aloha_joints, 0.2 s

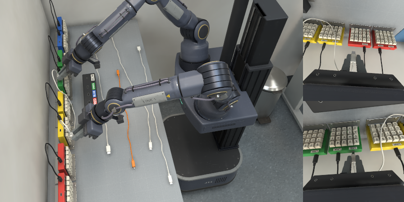R joints -26 48 -9 73 -51 30 54, 702 -46 138, 70 0 -71, 0 100 0, 12. L joints 19 24 21 88 -44 28 20, 643 300 190, 71 0 -71, 0 100 0, 16. Torso joints 441. Base. Camera 493 912 1123, -12 -60 -79, -98 19 0
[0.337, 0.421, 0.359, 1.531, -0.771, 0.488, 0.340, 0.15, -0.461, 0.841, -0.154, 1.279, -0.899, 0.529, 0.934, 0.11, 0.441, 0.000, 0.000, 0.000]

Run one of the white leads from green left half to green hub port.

[0.337, 0.421, 0.359, 1.530, -0.771, 0.488, 0.340, 0.00, -0.464, 0.850, -0.166, 1.287, -0.907, 0.512, 0.951, 0.00, 0.441, 0.000, 0.000, 0.000]
